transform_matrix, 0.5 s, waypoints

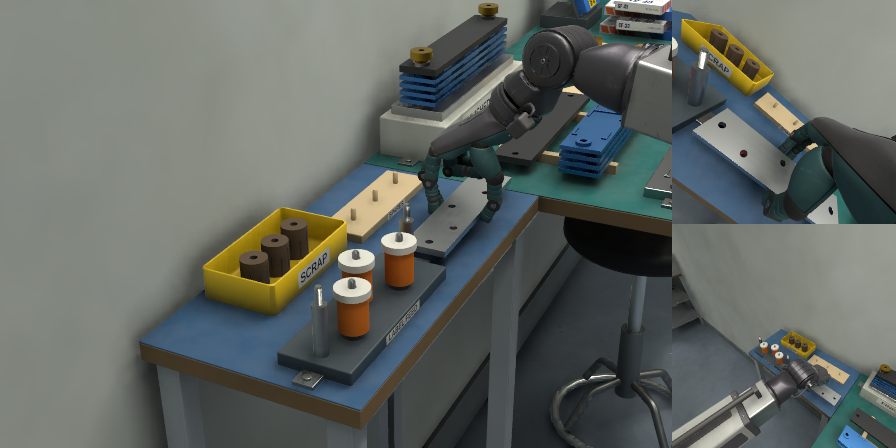R 680 83 26, 0 0 -100, 95 30 0, 51, tips 15 12 122, 24 78 123, 6 77 123, -8 32 78, -18 32 71. Base. Camera -22 962 575, 65 -61 -45, -70 -71 -4
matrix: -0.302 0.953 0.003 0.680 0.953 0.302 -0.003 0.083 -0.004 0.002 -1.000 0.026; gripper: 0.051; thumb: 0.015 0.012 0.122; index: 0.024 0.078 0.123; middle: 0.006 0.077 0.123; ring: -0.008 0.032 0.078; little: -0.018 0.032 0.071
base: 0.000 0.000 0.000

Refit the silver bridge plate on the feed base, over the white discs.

matrix: -0.302 0.953 0.003 0.680 0.953 0.302 -0.003 0.084 -0.004 0.002 -1.000 0.039; gripper: 0.031; thumb: 0.019 0.052 0.110; index: 0.021 0.055 0.119; middle: 0.005 0.054 0.116; ring: -0.008 0.030 0.071; little: -0.016 0.030 0.063
